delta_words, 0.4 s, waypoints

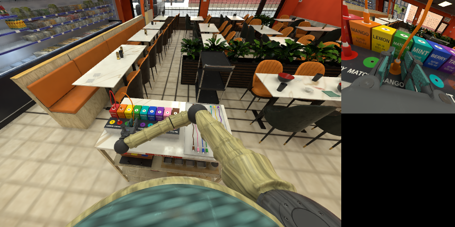R -275 688 576, 5 20 98, 100 0 -6, 27. Base. Head -11 46. Camera 1689, 0 72 70, 100 0 0

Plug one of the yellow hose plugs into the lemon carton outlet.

R right 10 up 11 near 33 tipnear 2 B500500500
